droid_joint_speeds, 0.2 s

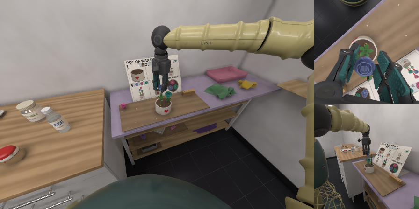R joints 119 17 81 101 118 86 -78, 622 125 211, -1 0 -100, 36 93 -1, 38. Torso joints 522. Camera 131 20 527, 72 18 -67, 25 -97 0

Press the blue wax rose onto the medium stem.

[0.00, 0.01, 0.00, 0.04, 0.00, -0.01, 0.03, 0.78, 0.000]
